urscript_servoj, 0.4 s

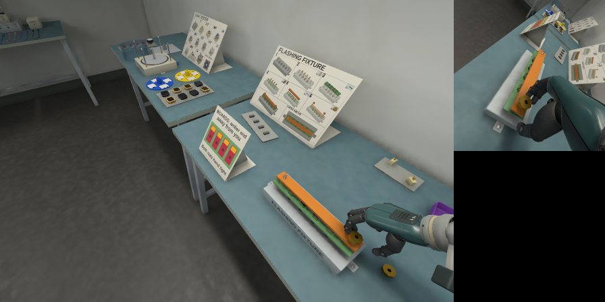R joints 49 73 -57 122 87 -55 -17, 435 -175 110, 0 0 -100, 50 86 0, 46, tips 15 17 125, 23 81 126, 6 76 125, -10 40 66, -22 39 59. Torso joints 673. Base. Camera 126 32 597, 63 31 -71, 44 -90 0
servoj([0.8619, 1.2708, -0.9876, 2.1305, 1.5259, -0.9658, -0.3005])
rq_move(132)
set_thumb([0.015, 0.017, 0.125])
set_index([0.023, 0.081, 0.126])
set_middle([0.006, 0.076, 0.125])
set_ring([-0.010, 0.040, 0.066])
set_little([-0.022, 0.039, 0.059])
set_torso([0.673])
set_base([0.000, 0.000, 0.0000])

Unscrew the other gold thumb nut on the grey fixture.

servoj([0.8674, 1.2376, -0.9904, 2.1566, 1.4777, -0.9813, -0.2372])
rq_move(138)
set_index([0.024, 0.076, 0.125])
set_middle([0.005, 0.076, 0.125])
set_little([-0.021, 0.039, 0.058])
set_base([0.000, 0.000, -0.0010])
